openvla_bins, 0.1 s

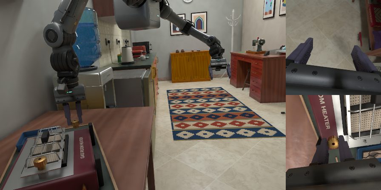R -240 89 710, 7 96 25, -94 15 -29, 27. L 477 -115 1235, -5 84 -54, -98 6 18, 94. Base. Camera 378, -8 -96 -25

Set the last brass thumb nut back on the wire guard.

116 125 128 127 121 126 49 128 128 128 128 128 128 255 128 128 128
